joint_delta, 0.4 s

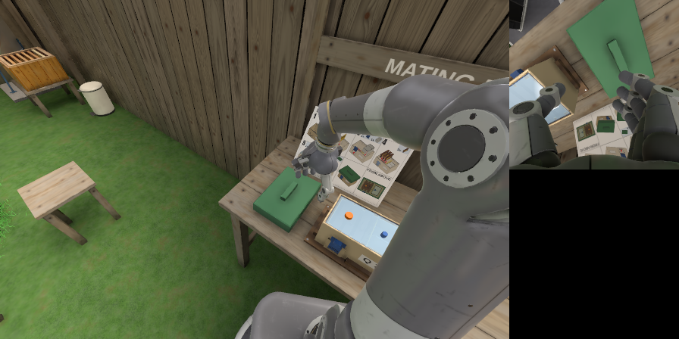R joints 17 11 24 115 -22 61 -34, 523 40 989, 5 1 -100, 89 46 5, 93, tips 0 -64 176, 30 51 178, 0 52 178, -30 49 178. Torso joints 697. Base. Head 9 47. Camera 19 169 1566, 67 11 -73, 16 -99 0

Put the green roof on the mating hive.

R475597543440471472324466t500517500i500481500m500481500r500481500 E500499
